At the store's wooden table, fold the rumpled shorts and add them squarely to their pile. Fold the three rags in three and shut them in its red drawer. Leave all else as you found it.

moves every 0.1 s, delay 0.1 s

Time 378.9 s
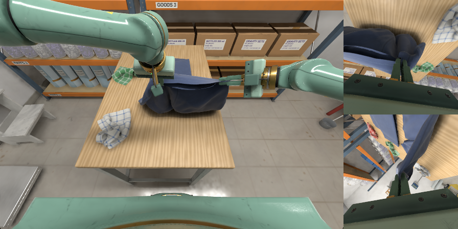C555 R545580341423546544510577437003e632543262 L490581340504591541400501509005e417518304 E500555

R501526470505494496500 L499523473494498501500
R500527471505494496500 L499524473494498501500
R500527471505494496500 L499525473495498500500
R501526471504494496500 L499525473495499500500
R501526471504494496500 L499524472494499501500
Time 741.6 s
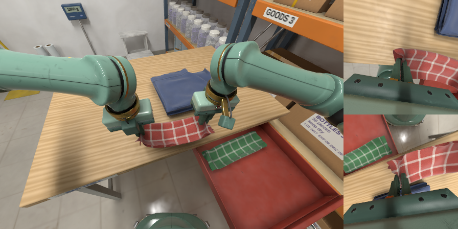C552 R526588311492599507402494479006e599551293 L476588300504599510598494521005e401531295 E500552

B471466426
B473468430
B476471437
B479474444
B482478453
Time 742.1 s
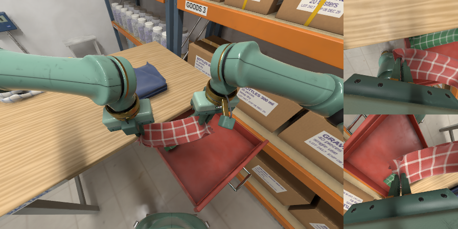C552 R526588311492599507402494479006e599552294 L475588300504599510598494520005e401531295 E500552

R499500500500501499500 B486483462
L499499499 B490487472
B494492484
hold
hold
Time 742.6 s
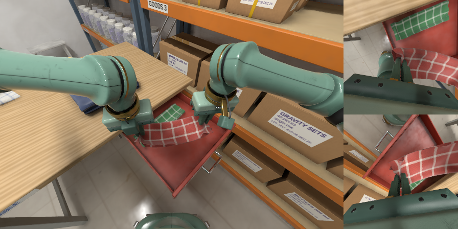C552 R526588311492599507402494480006e599551294 L475588300504599510598494520005e400531295 E500552

B500500500
hold
hold
hold
R500505515500494500500 L504505505500494500500
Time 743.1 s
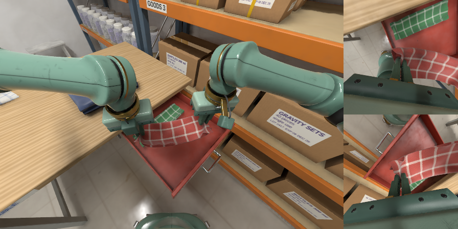C552 R526588311493599507402494480006e599551294 L476588300504599510598494520005e401531295 E500552

R502510529500488500500 L510510509500488500500
R503512535500486500500 L512512511500486500500
R502511535501486500500e489519500 L511512511501486500500
R501511534501486500500e486519501 L511512510501486500500
R502514534501485500500 L511514510500485499500
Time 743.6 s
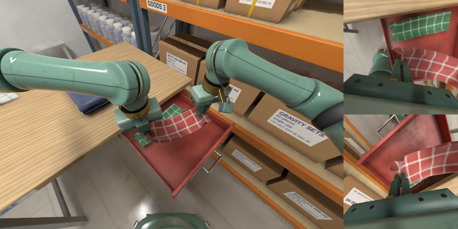C552 R527593325491600505408494461006e595558294 L480593305502599510592494539005e407533298 E500552

R500524531501485500500 L512523507500485499500
R497534527501484500500 L513533503501485500500
R496539524501484500500 L513539501501484500500
R497537522502485500500 L512536501500485500500
R498523514502490500500 L508522500500491500500
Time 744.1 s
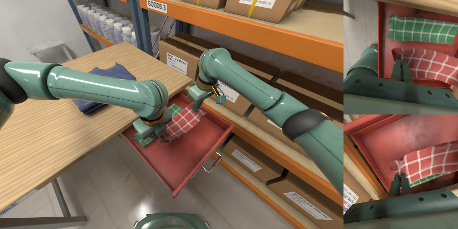C552 R526608341490599501423493436006e585570294 L487608308499599511576494564005e416541302 E500552

L503507499
hold
hold
hold
R499514501e494511496 L499514500500499500500
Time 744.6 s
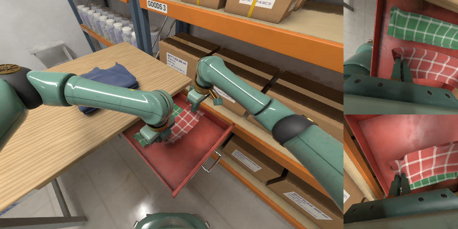C552 R526614345490599502429494430006e581573293 L489614308498599510571494570005e419544302 E500552

R498528501500499500500 L498528501
R497534502 L498534501
R498532502 L499532501
R499526501 L498526500
R500519501 L498519499
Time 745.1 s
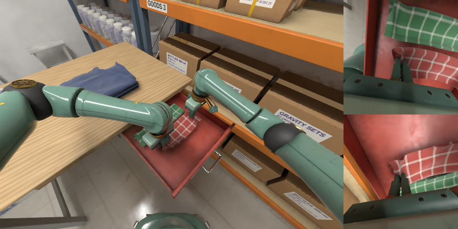C552 R525627345490599501430494429006e577580290 L488628309498599510571494571005e420554301 E500552

R500516500 L499516499
R500514501500500500514 L499514498500499500514
R502509502500500500509 L497508497500499500510
R505504504500500500520 L495502495500500500511
R506500505 L495500494
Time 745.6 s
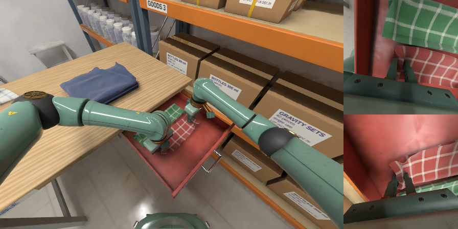C552 R525636347490599501430494429015e575583289 L487636308498599510570494571017e419559299 E500552

R505498505501500500518 L495500494501500500514
R505499505 L494499494
R505496505 L495496495
R503478503 L497478497
R502462501 L499462499
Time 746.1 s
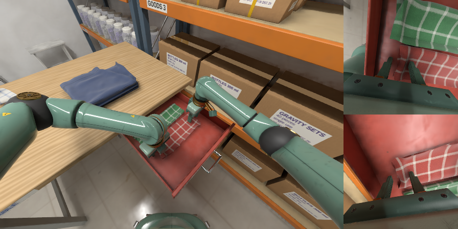C552 R528635349490599502430494429044e576582289 L485635305499599511570493571044e416559298 E500552

R500471499 L500471499
R500490499
hold
hold
hold
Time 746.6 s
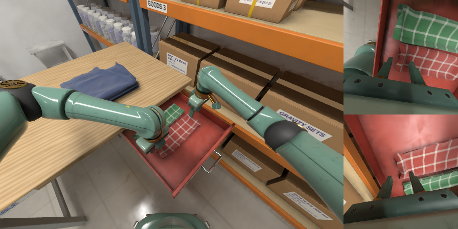C552 R528625350490599502429494429044e578578291 L484625305498599511570493571044e415552300 E500552

hold
R499499499
hold
R500499499
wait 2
R499503498501500499485 L502502501499500501485
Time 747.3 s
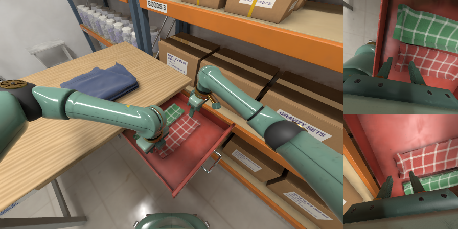C552 R528625350490599502430494429044e578578291 L484625305498599511570493571044e415552300 E500552

R499506497501500498470 L503506501498500502470
R498507496501500498500 L503507501498500502500
R498507497502500498486 L503507501498500501486
R498507497 L503507501498500502500
R498507497502500499500 L502507501
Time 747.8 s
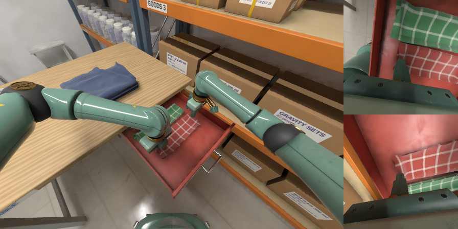C552 R527628348493600505429498429000e577580290 L486629306495600507570498571000e418553301 E500552

R499510498502500499500 L501510501499500501500
R501513499 L500513500
R501514500 L499515499
R501510500500500500514 L499511498501500500514
R500491500500500500510 L499490499501500500510
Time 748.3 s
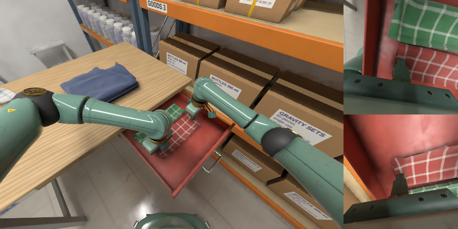C552 R527635348494600506429500429000e577583288 L486636306494600506570500571000e421558300 E500552

R500469500500499500520 L499469499500500500520
R501459501 L499459499
R501462501 L500462498
R501477500 L500476499
R500492499
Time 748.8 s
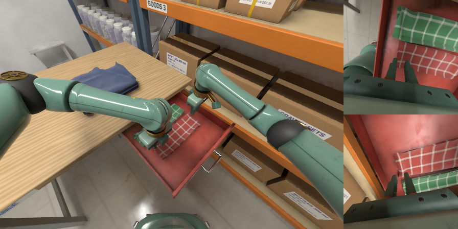C552 R528619348494600506430500429020e579576292 L485619306494600506570500571020e419546302 E500552

R500499500
R500499500
hold
hold
hold
R501492494501505501505 L498491499501494499505
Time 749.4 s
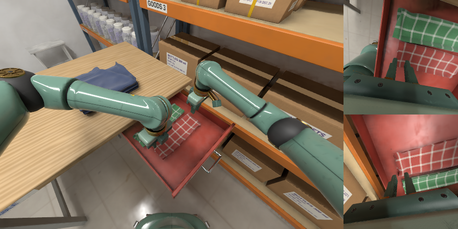C552 R528619348494600506430500429020e579576292 L485619306494600506570500571020e419546302 E500552

R501484489502510501510 L495483498503488498510
R502481487503511502500 L494481498503486498500
R501481487502511502505 L494482498503486499505
R502481487502511502500 L494481499503485499500
R502481487502511501505e511494499 L494481499503485499505
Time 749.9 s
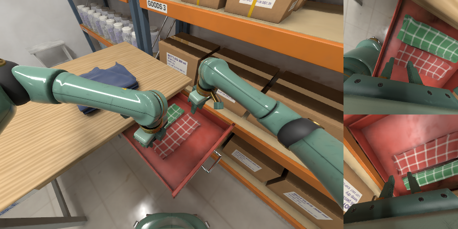C552 R528610342493599511418501442035e587573291 L483610305495599510552494585035e415537301 E500552

R501481486502511501500 L494481498503486499500
R501482487501511502500 L493482499502486499500
R501485489501507501500 L492486503502485498500e490491496
R500489491502504500500 L490490506503485496500
R500491492502503500500 L489491508503485496500
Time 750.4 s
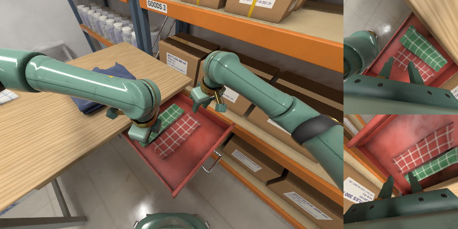C552 R529601336493598517410501457040e592569291 L479601306495599513526488596040e410531299 E500552

R500491492502503500503 L489491508503485496503
R500491492502503499500 L490491508503484496500
R500491492502503499500 L489491508503484496500
R500490492 L488491508503485496500
R500491491501502500500 L489491508503485496500
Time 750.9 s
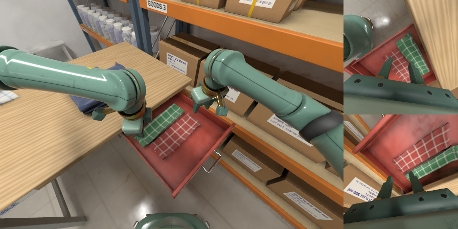C552 R529597332495598521407503463043e594566292 L473597310498598518498482598043e404528296 E500552

R500491491502503499500 L489491508503484496500
R500491492502503499500 L489491508503484496500
R500491492502503500500 L489491507503485496500
R500490492502503500500 L489490508503485496500
R500490492502502499500 L489490508503484496500
